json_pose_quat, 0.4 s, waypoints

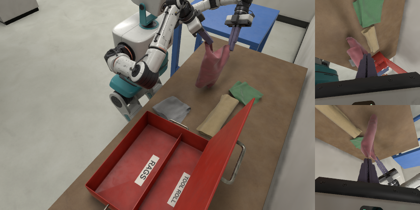R 395 29 352, 43 51 -74, -69 72 9, 2. L 456 192 245, 19 -67 -72, 89 -19 41, 2. Base. Camera 704 -803 904, -38 53 -76, 81 59 1
{"right": {"position": [0.395, 0.029, 0.352], "rotation": [0.313, -0.334, 0.872, 0.173], "gripper": 0.002}, "left": {"position": [0.456, 0.192, 0.245], "rotation": [0.352, 0.762, 0.529, -0.123], "gripper": 0.002}, "base": [0.000, 0.000, 0.000]}

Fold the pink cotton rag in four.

{"right": {"position": [0.405, 0.018, 0.345], "rotation": [0.350, -0.406, 0.839, 0.095], "gripper": 0.000}, "left": {"position": [0.462, 0.205, 0.276], "rotation": [0.360, 0.756, 0.547, -0.018], "gripper": 0.000}}
